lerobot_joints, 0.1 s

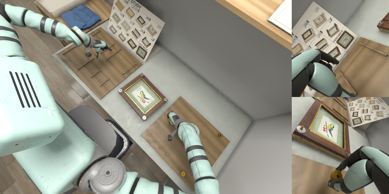R joints 76 88 -93 115 114 -30 -23, 435 -273 90, 0 -1 -100, 53 85 -1, 9, tips 13 23 105, 13 54 105, 5 36 54. L joints 80 94 -86 130 69 -54 77, 449 287 160, 0 0 -100, -98 18 0, 60, tips 13 10 103, 13 -89 104, 5 -36 62. Torso joints 249. Base. Camera 183 -228 871, 31 18 -93, 68 -73 8
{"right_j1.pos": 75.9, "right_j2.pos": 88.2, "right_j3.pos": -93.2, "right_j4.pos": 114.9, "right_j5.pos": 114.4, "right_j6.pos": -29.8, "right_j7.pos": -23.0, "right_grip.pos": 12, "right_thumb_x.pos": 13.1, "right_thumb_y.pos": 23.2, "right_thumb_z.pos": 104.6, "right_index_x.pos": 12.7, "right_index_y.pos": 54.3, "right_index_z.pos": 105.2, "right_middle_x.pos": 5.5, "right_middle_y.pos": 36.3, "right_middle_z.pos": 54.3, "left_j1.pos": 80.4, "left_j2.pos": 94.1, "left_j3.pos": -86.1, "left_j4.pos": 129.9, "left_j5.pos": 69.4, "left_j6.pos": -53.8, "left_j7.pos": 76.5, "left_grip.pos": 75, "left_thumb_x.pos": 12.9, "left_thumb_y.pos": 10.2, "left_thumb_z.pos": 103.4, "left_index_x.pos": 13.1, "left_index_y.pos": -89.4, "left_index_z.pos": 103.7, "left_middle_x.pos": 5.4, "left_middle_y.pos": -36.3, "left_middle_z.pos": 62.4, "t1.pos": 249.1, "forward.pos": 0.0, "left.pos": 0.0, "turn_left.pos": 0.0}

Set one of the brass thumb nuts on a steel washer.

{"right_j1.pos": 81.5, "right_j2.pos": 83.4, "right_j3.pos": -97.8, "right_j4.pos": 120.5, "right_j5.pos": 94.6, "right_j6.pos": -26.9, "right_j7.pos": 0.2, "right_grip.pos": 0, "right_thumb_x.pos": 14.3, "right_thumb_y.pos": 35.0, "right_thumb_z.pos": 101.5, "right_index_x.pos": 14.3, "right_index_y.pos": 43.2, "right_index_z.pos": 102.1, "right_middle_x.pos": 5.5, "right_middle_y.pos": 37.3, "right_middle_z.pos": 53.1, "left_j1.pos": 80.6, "left_j2.pos": 94.4, "left_j3.pos": -86.0, "left_j4.pos": 130.2, "left_j5.pos": 69.6, "left_j6.pos": -53.9, "left_j7.pos": 76.5, "left_grip.pos": 75, "left_thumb_x.pos": 13.6, "left_thumb_y.pos": 10.0, "left_thumb_z.pos": 103.6, "left_index_x.pos": 13.1, "left_index_y.pos": -89.3, "left_index_z.pos": 103.5, "left_middle_x.pos": 5.4, "left_middle_y.pos": -36.3, "left_middle_z.pos": 62.9, "t1.pos": 248.0, "forward.pos": 0.0, "left.pos": 0.0, "turn_left.pos": 0.0}
